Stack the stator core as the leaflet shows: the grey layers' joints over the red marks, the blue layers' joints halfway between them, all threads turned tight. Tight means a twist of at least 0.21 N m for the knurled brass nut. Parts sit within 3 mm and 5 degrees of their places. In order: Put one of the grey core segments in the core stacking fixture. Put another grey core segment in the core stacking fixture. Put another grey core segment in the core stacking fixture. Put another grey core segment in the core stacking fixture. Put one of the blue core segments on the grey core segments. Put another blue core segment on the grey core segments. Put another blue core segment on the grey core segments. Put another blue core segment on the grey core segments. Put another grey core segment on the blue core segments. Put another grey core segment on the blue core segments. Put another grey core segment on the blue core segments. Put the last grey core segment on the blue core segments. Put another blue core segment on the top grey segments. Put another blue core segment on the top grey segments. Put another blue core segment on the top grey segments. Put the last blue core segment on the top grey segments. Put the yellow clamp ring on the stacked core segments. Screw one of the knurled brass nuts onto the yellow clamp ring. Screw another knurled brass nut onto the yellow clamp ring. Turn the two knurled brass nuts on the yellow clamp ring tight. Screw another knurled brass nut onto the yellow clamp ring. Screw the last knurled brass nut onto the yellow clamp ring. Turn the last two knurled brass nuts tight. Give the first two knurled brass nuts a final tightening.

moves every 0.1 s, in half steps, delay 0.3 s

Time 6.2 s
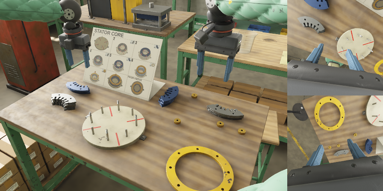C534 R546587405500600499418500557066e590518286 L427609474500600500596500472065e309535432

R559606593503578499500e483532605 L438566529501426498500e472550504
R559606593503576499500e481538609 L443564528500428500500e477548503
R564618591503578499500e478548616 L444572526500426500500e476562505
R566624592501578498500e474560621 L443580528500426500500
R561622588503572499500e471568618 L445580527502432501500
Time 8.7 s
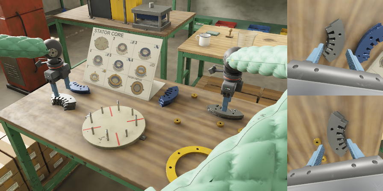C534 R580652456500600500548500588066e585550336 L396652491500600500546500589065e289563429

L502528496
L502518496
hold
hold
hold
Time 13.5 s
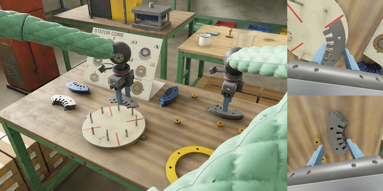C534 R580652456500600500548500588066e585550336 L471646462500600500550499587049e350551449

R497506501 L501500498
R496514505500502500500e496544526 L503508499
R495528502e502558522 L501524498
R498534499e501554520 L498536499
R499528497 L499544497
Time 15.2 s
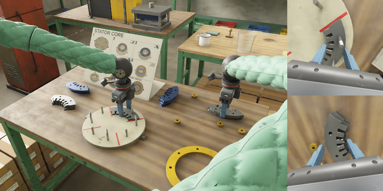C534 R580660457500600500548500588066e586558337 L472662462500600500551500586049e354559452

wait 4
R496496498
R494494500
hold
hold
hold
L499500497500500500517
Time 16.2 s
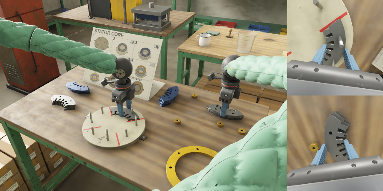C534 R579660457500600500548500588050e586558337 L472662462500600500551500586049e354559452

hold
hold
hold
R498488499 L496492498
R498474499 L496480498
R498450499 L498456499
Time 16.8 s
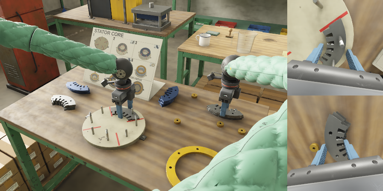C534 R579660457500600500548500588050e586558337 L472663462500600500551500586066e354560452

R497420497 L498422499
R493408495 L496410498e494470493
R485426494 L491422501501506498500e496474494
R465460490 L483452504498518499500
R441486486 L469480513498534499500
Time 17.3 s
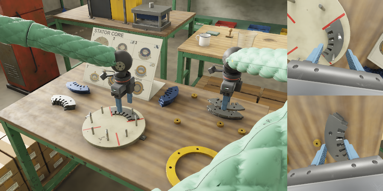C534 R579649457500600500548500588050e586554335 L472652462500600500551500586066e352556451

R409494480e483488519 L450496521500554500500
R380496472 L431498526500576500500e450522496
R357490463 L417496528500594500500e430548497
R351490458 L411496528500600500500e422562496
R352492460500502500500 L410500530500600500500e428554492
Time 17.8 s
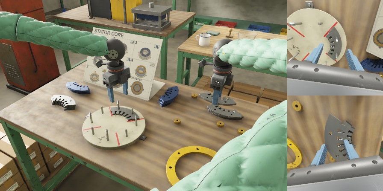C534 R565643453500600500548500588050e585547333 L464644465500600500574500567066e344553449

R353498463 L413498533502602501500e436532487
R357498463 L415498532502600501500e440524484
R360498462 L419498529499598502500e442522483
R362494462 L419498529499598502500e447522482
R360494462 L417498528502600501500e447520480
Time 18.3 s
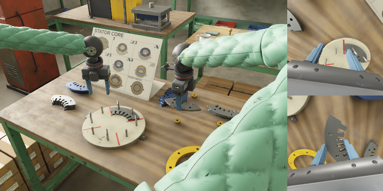C534 R527642444501600500549500587050e579538337 L442643474501600500599499483066e322562446

R358496461 L417498528502600501500e448518479
R360498462 L417502528500598500500e455518479
R362502462 L418510531499596502500e460522481
R362504462 L418520531501598503500e457522478
R366504464500502500500 L421532528502596501500e461524480
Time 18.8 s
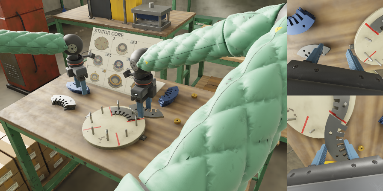C534 R494642436501600500549500587050e567531348 L422644481500600500557500418066e304566439

R382506466 L430536523502586501500e471530486
R407500474 L445532518500568500500e479520489
R439502481 L465526512500546500500
R469502487 L482514506502524501500
R490496494 L496500500502510501500
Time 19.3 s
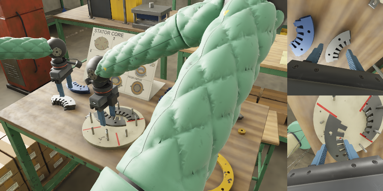C534 R456644426501600500550500587050e549526363 L400651490500600500470500404066e290571432

hold
R499494497
hold
L499498497
hold
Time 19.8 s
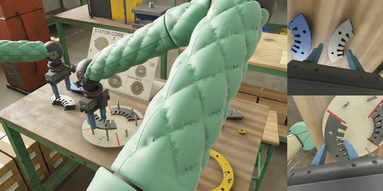C534 R450645425500600500550500587050e543526367 L396655491500600500455500411066e288573430

L502496496
R506496496 L506496496
hold
hold
hold
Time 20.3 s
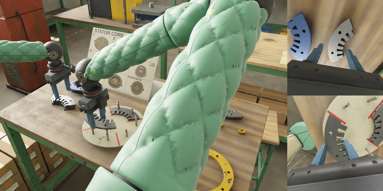C534 R450645425501600500550500587050e543526367 L396655491500600500455500411066e287573430

R499502497 L500502494500506500500
R499508497500502500500 L504512491500510500500
R499524497 L504524491500512500500
R501536498 L503528493500512500500
R501548498501500503500 L502524494
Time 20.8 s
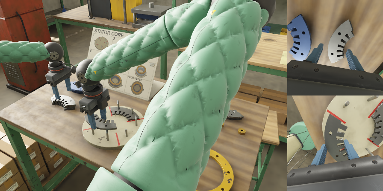C534 R450646425501600500550500587050e543527367 L396656491500600500453500412066e288573430

R501548498 L502514496
R502544496 L502504496
R500534496
R502520496 L500496496500502500500
R502508496
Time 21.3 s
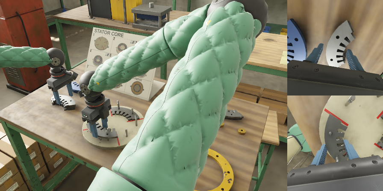C534 R450658425499600500551500586050e543533371 L397662490500600500447500415066e289576431

R501498498
hold
hold
L501496498500500500473
hold
hold
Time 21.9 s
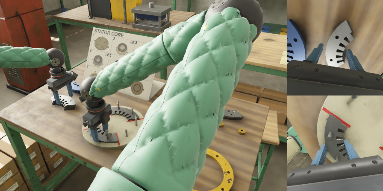C534 R450662425499600500551500586050e542536373 L397662490500600500447500416066e288576431

hold
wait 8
R502500496500500500517
hold
hold
hold
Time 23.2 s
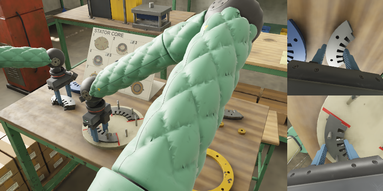C534 R450662425499600500551500586050e542536373 L397662490500600500447500415049e288576431

R499490497e493500506 L501488498
R501478498e492496503 L501476498
R501452498501500498500 L502450496
R502420496 L502418496e506478502
R504410495500502500500 L503404497502498501500e504470500
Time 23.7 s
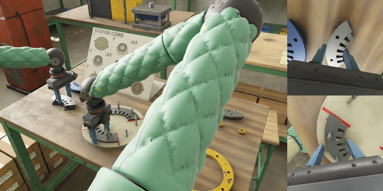C534 R450662425499600500551500586067e542536373 L397662490500600500447500415049e288576431

R508426497500506500500 L505418493502496501500
R525458502498516499500 L512450487499488502500
R549478514500532500500 L522474483500478500500
R579496519500552500500e530498480 L535492473500466500500
R607498525500572500500e538496470 L548496462500454500500
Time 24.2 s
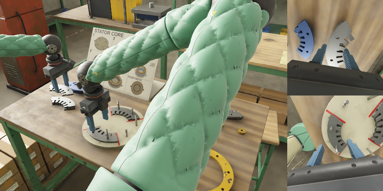C534 R450647425500600500552500586067e544527366 L397647490500600501447501415049e287570429

R625496528500586500500e543496464 L558492453500444500500
R637498529500594500500e544500462 L563494446500438500500
R637496529500594500500e556524463 L563492448500438500500
R640496532501598498500e577556460 L563494446498436499500
R640500532501596498500e578568463 L564496449498434499500
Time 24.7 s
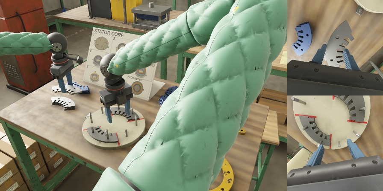C534 R472644430500600500588500548067e554523357 L407643482500600500479500402049e292568432

R640498534500596500500e564560466 L564496449500436500500
R642496535500598500500e554556468 L565496447500434500500
R639496531501596498500e547558474 L563498448500436500500
R640496532501596498500e541556478 L563500448500436500500
R642500533501598498500e532550485 L559504451500440500500
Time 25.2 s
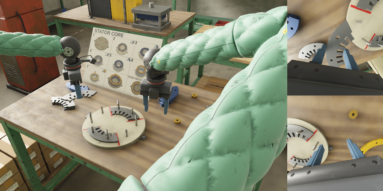C534 R508643439499600499594500465067e572532344 L423642469499600500536500407049e303565438

R642508533500598500500e530562491 L552506457500448500500
R638512533500596500500e521560502 L540504467501460498500
R633524529501592498500e508546512 L524502478501474498500
R624530530501588498500e503554523 L512500487498486499500
R606532526501576498500e506568522 L503498493498494499500
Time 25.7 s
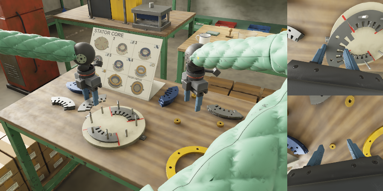C534 R545644448499600500532500405067e583543335 L439644457499600500579501439049e316562443

R587534521501560498500 L502496496
R558526511501540498500
R530512506501522498500
R508502501
R501498498
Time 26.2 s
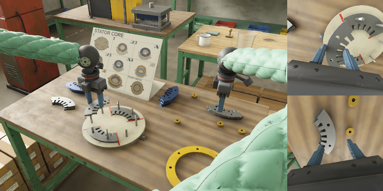C534 R574651455499600499465499406067e587555335 L442645454500600499587500450049e319562444

hold
R501498498
hold
hold
hold
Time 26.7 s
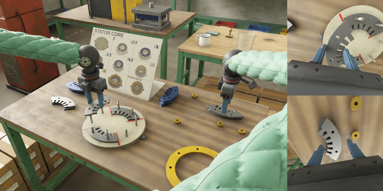C534 R580654456500600500452500412067e587557335 L442645454500600499587500450049e319562445

R496496498 L499496497
hold
hold
hold
R498504499502506501500 L498500499
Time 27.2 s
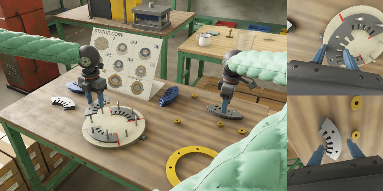C534 R580655457500600500453500412067e587557336 L442645454500600499587500450049e319562445

R497514503502510501500 L496508498502500501500
R498526506500510500500 L496522498
R498530506500510500500 L498534499
R497526501 L500544500
R498516499 L499550497
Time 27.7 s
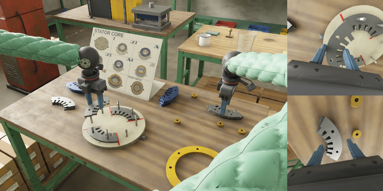C534 R579657457499600500449500414067e587557336 L442647454500600500587500450049e319563445

L499546497
L499534497
L499520497
L499508497e513506505
hold
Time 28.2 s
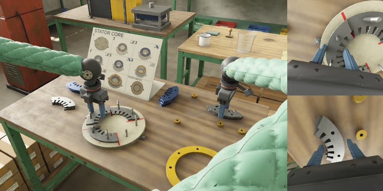C534 R579662458499600500446500416067e586561338 L442660454499600500587500450049e320569446

hold
hold
R499498497501500498473
hold
R499496497500500500500
hold
